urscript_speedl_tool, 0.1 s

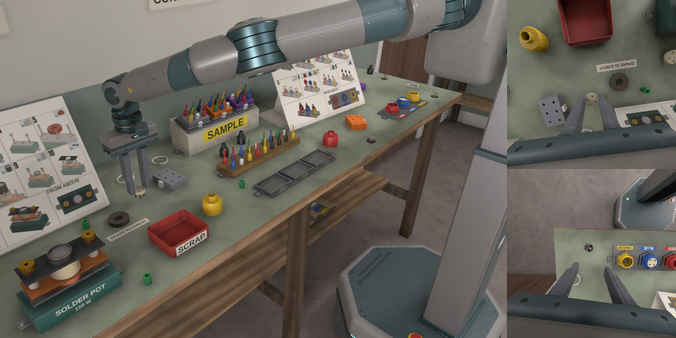R 739 524 1698, 0 100 0, -78 0 -63, 62. L -297 595 901, 0 100 -1, -70 -1 -72, 32. Base. Camera 651, 0 52 86, 100 0 0

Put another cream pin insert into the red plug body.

speedl(in_tool([0.000, 0.000, 0.000, 0.00, 0.00, 0.00]), a=5) # right
rq_move(131) # right
speedl(in_tool([0.082, -0.177, -0.050, 0.02, -0.03, 0.09]), a=5) # left
rq_move(198) # left
set_base([0.000, 0.000, 0.00])
